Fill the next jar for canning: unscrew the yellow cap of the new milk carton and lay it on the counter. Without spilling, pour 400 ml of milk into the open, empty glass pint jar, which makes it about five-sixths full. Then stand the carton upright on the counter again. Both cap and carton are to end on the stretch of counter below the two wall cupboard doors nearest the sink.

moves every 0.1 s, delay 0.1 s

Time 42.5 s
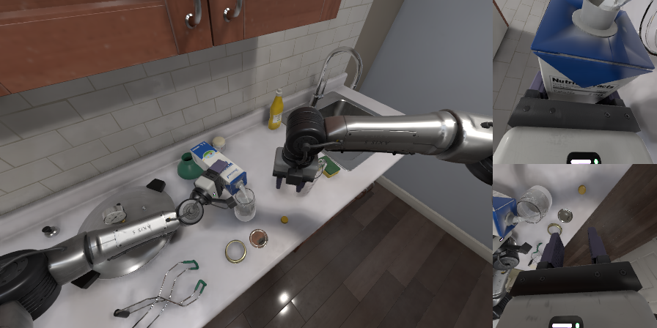C550 R529607316500600499598500480042e608553295 L482627344550501587503600497068e398600257 E485550

hold
L500498501501500501500
hold
hold
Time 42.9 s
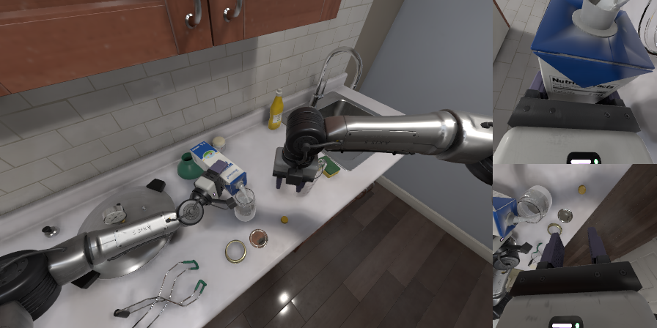C550 R529607316500600499598500480042e608553295 L482627344550501587503600497068e398601257 E485550

L500498501501500501500
hold
L500498500502500501500
hold
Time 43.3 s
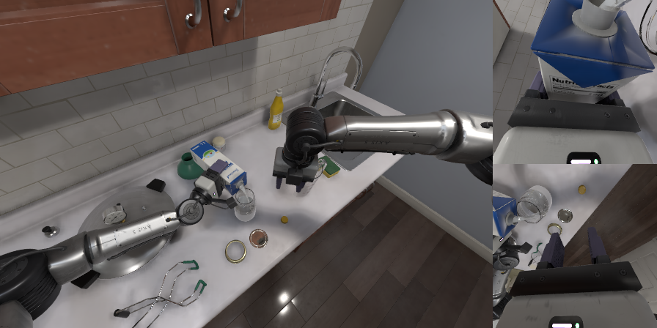C550 R529607316500600499598500480042e608553295 L482626344550501587502600498068e398600257 E485550

hold
L499498501501500501500
hold
hold
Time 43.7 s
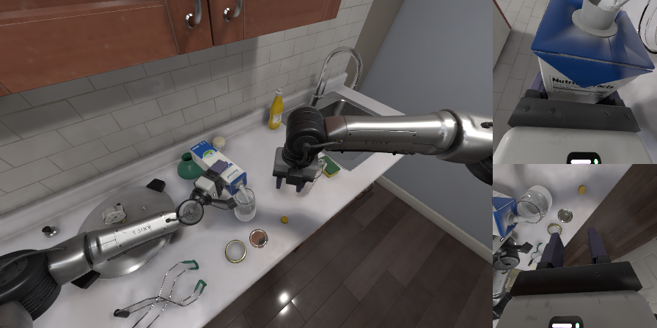C550 R529607316500600499598500480042e608553295 L482626344550501587501600499068e398600257 E485550

hold
hold
hold
hold
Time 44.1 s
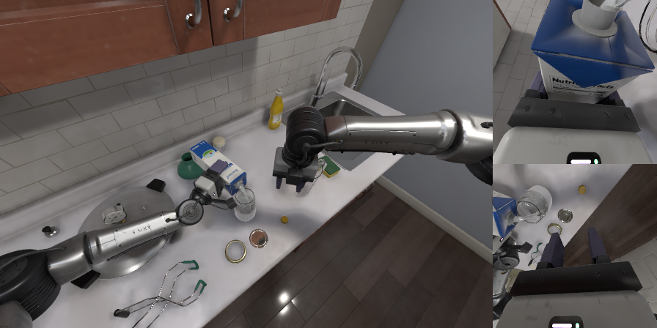C550 R529607316500600499598500480042e608553295 L482626344550501587501600499068e398600257 E485550

hold
hold
hold
hold
